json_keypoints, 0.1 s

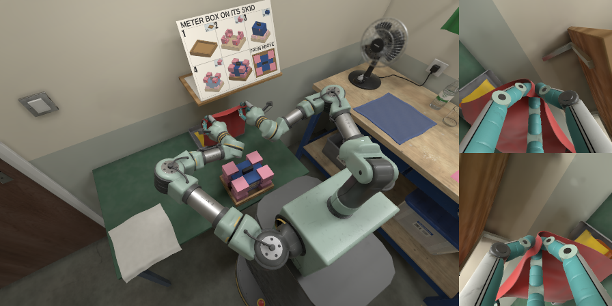R 655 -95 261, 99 0 -17, -17 0 -99, 0, tips 0 -9 148, 5 6 148, -6 5 149. L 655 100 269, 98 0 -17, 17 0 98, 2, tips 0 7 148, 7 -6 148, -8 -7 149. Base. Camera -20 373 993, 51 -30 -81, -50 -86 0
{"right": {"points": [536.9, -94.9, 281.8, 656.8, -94.8, 270.9, 653.4, -94.8, 251.2], "thumb": [0.0, -8.6, 148.1], "index": [4.8, 5.7, 147.9], "middle": [-6.1, 5.3, 148.8]}, "left": {"points": [536.5, 99.8, 289.8, 656.6, 100.1, 279.9, 652.7, 100.1, 258.2], "thumb": [0.0, 6.7, 148.4], "index": [7.0, -6.5, 148.4], "middle": [-8.4, -6.9, 148.7]}, "base": [0.0, 0.0, 0.000]}

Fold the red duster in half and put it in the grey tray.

{"right": {"points": [536.5, -94.3, 282.1, 656.4, -94.1, 271.4, 653.0, -94.2, 251.7], "thumb": [0.0, 3.5, 142.3], "index": [-6.6, -3.9, 140.2], "middle": [7.7, -4.5, 140.1]}, "left": {"points": [536.1, 100.5, 290.0, 656.1, 100.8, 279.1, 652.6, 100.8, 259.4], "thumb": [0.0, -5.2, 142.4], "index": [-5.6, 3.3, 139.7], "middle": [5.0, 3.0, 139.8]}, "base": [0.1, -0.2, 0.000]}
